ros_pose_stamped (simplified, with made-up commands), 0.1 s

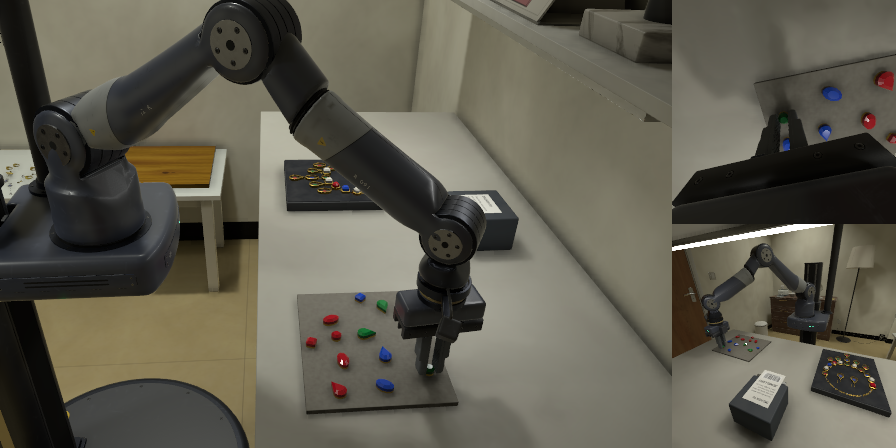R 566 -308 851, 0 0 -100, -100 -9 0, 14. Base. Camera 335 -870 1428, 13 85 -51, 99 -12 4
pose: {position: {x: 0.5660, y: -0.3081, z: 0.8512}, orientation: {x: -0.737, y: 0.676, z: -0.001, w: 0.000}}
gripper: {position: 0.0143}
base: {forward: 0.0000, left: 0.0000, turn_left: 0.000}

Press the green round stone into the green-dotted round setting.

pose: {position: {x: 0.5656, y: -0.3036, z: 0.8733}, orientation: {x: -0.737, y: 0.676, z: -0.002, w: 0.001}}
gripper: {position: 0.0000}
base: {forward: 0.0000, left: -0.0001, turn_left: 0.000}
